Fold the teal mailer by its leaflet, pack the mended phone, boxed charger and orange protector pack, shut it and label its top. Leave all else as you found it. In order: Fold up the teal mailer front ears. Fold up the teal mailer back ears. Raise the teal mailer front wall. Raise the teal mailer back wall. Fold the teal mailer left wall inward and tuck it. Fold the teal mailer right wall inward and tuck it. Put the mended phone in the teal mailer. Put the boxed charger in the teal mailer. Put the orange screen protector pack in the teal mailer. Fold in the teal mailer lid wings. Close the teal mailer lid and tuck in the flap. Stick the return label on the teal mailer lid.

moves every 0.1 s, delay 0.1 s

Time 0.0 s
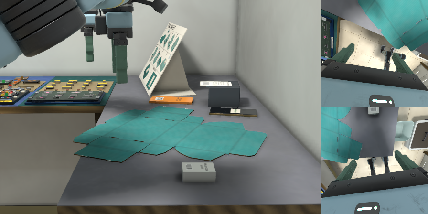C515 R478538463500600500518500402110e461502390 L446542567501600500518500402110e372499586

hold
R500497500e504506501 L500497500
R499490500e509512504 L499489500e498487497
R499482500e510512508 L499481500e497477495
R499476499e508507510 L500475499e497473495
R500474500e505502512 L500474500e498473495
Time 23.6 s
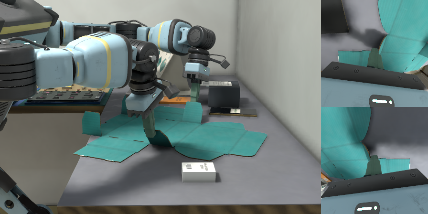C515 R494582504512596527462529412000e433529435 L526581574489596473462471412000e470532633

R513498530505500498500 L487498471495500502500e502501493
R513506529503500499500 L487506471497500501500e502502492
R511514526 L488513474
R510519522 L489518477
R507520516500500499500 L493519483
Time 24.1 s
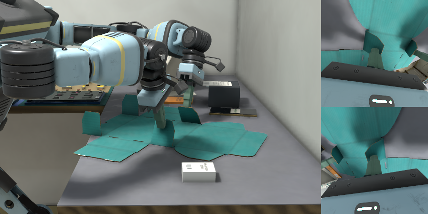C515 R500582519514593534463537415000e439531445 L520581559486593466463463415000e471534629

R504518511 L495519489
R503514506 L497515494
R502510503 L498510497
R501506502 L500505499
R500503501
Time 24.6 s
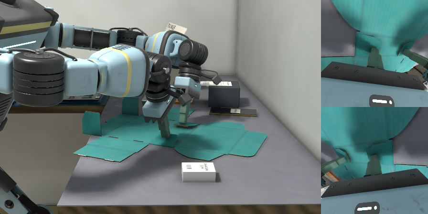C515 R503590525515593534463537415000e441536450 L517590553486593466463463415000e471538626

hold
hold
R497488496499501501500 L502489504501501500500
R494473490496501502500e500479495 L505475509503501499500
R491461482493500503500e499469493 L508462516507501497500
R484459479490498504510 L507460520509503495510
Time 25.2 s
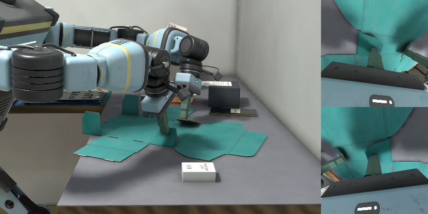C515 R502585523514594531462535414000e441532449 L518585555486594468462465414000e472536627

R472466485489490503500 L498466516509511493500
R460477497490481502517 L486476508507520492517e498481508
R453488508492475500500 L476487498504526493500e498488507
R450495515494473499512 L471495492501528495509e498496506
R450499518495471499500 L469499489500529495500
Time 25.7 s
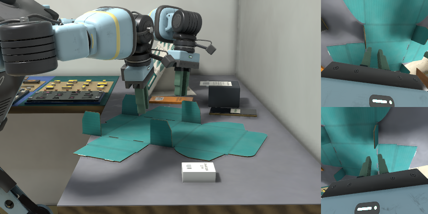C515 R485570518506598517484518403020e439520445 L514569560492598483437482424019e472525630

R453500518495470498514 L470500488500529495511
R459500516496469498500 L471501488500529495500
R467500514496469498515e504495509 L472503488499528495516
R475501513497469498500e504497508 L476508489499528496500
R480502512497469498516e505500510 L481514491499529496522
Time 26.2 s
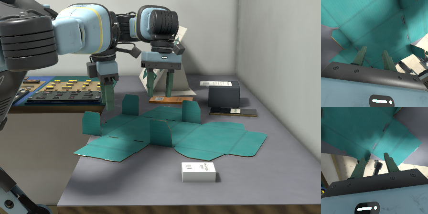C515 R462570526504599510539508408060e439518446 L498570554494599487406490468053e471526631

R483503511497470499500e505500510 L486521492499529496500e501508496
R484503510498470499512e504500510 L490526493499529497526e501509496
R485508510498470498500e504502508 L492529493499528497500
R487516509498472498496 L493532493499527497510
R492524506499482499500 L495530495499519497500
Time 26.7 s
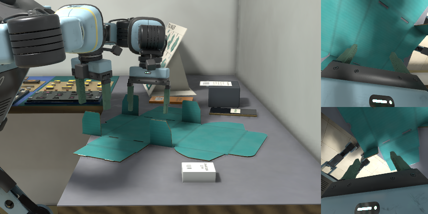C515 R451573533503600507586501449087e442519452 L490583549495599489404498527100e472532628

R496529503500492500494 L497528498499511499500
R499525501 L499521499
R500517500 L500515500
R501509499500500499500 L500514500500500500500
hold
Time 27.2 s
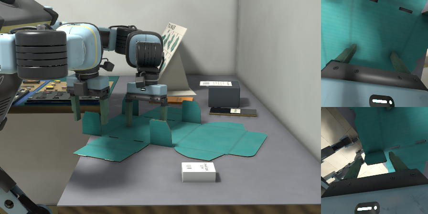C515 R450584534503600507591500459080e443525453 L489592548495599489409500541099e471536628

R502501500
hold
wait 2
R503500500
hold
hold
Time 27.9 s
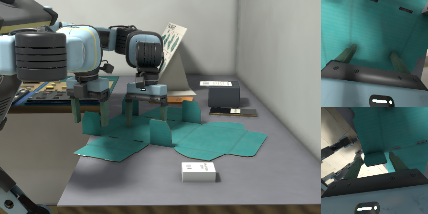C515 R450585534503600507591500460080e443526453 L489592548495599489409500541099e471536628

hold
R506501498
R510501496
R511497495
R511492495
R515488494
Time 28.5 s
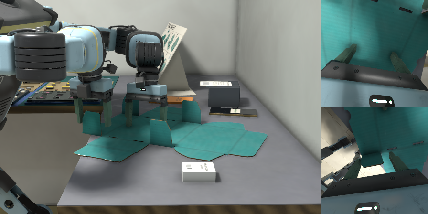C515 R453583533503600507592500460081e442525452 L489592548495599489409500541099e471536628

R519487492
R523489489499501500500
R527492487
R529497486e498494496
R528502487
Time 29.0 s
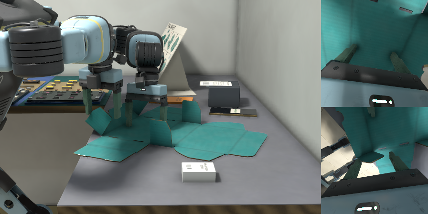C515 R460577530501600507592502460081e442522450 L489592548495599489409500541099e471536628

R525507488
R522510489
R518512491
R514513493
R511512495
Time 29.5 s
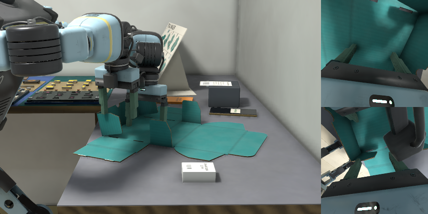C515 R471576524501600508591502459080e441522449 L489592548495599489409500541099e471536628

R508511497 L499511500499500500485
R505509499 L497501502
R503508500 L494489503499500501470
L490473505498500501500
L487463508498500500469
